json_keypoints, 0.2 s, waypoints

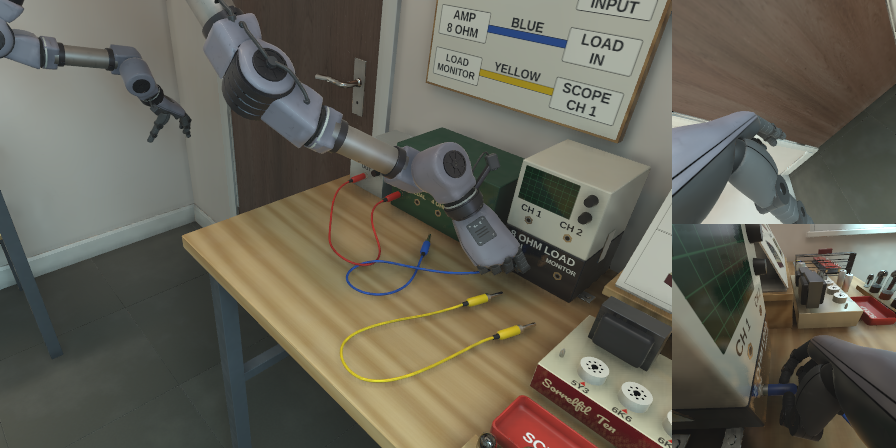R 368 -781 33, 57 -2 -82, -30 -93 -19, 0, tips 9 38 107, 22 57 111, 5 45 62, -12 43 56, -28 40 51. L 195 245 -25, -12 32 -94, -99 -11 9, 96, tips 15 12 123, 26 -105 124, 5 -106 125, -16 -106 122, -40 -102 103. Base. Camera -325 -1094 542, 56 63 -54, 76 -65 3
{"right": {"points": [298.8, -778.8, 130.9, 370.8, -771.7, 34.6, 364.8, -790.4, 30.8], "thumb": [9.5, 37.9, 106.7], "index": [21.7, 57.0, 110.5], "middle": [5.0, 45.0, 62.5], "ring": [-11.8, 43.0, 55.7], "little": [-27.7, 39.8, 50.9]}, "left": {"points": [209.2, 206.4, 87.8, 137.5, 238.3, -20.0, 252.4, 250.8, -30.2], "thumb": [15.0, 12.0, 123.1], "index": [25.9, -105.4, 124.4], "middle": [5.0, -106.2, 125.3], "ring": [-16.1, -106.3, 121.7], "little": [-39.7, -102.0, 103.2]}, "base": [0.0, 0.0, 0.000]}

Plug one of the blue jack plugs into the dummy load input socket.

{"right": {"points": [299.6, -778.9, 130.9, 371.6, -771.6, 34.6, 365.7, -790.3, 30.8], "thumb": [16.0, 40.9, 104.2], "index": [21.7, 50.9, 103.5], "middle": [5.0, 45.0, 68.5], "ring": [-11.8, 41.0, 61.8], "little": [-27.7, 38.8, 55.4]}, "left": {"points": [208.8, 206.6, 87.7, 137.1, 238.5, -20.0, 251.9, 250.9, -30.3]}}
